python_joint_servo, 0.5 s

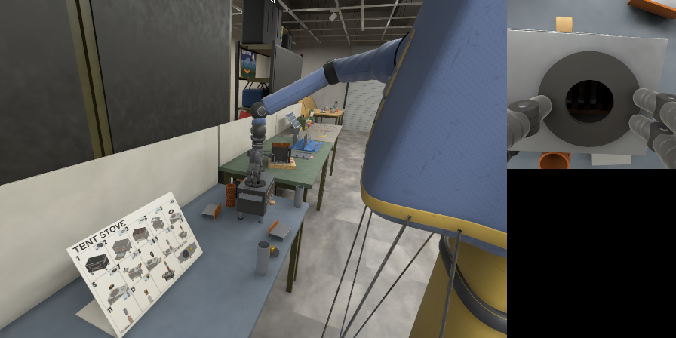R joints 90 59 -118 102 -62 -6 32, 682 -456 222, 1 1 -100, -16 99 1, 84, tips 0 -54 176, 15 53 178, -15 53 178. Torso joints 898. Base. Camera 182 664 721, 39 -85 -34, -90 -43 5
arm.servo_j([1.567, 1.029, -2.060, 1.782, -1.075, -0.105, 0.567])
arm.gripper.move(0.084)
arm.move_thumb(0.000, -0.054, 0.176)
arm.move_index(0.015, 0.053, 0.178)
arm.move_middle(-0.015, 0.053, 0.178)
torso.move(0.898)
base.move(0.000, 0.000, 0.000)

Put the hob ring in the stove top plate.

arm.servo_j([1.565, 1.031, -2.058, 1.781, -1.073, -0.106, 0.565])
arm.gripper.move(0.070)
arm.move_thumb(0.000, -0.024, 0.171)
arm.move_index(0.015, 0.029, 0.175)
arm.move_middle(-0.015, 0.029, 0.175)
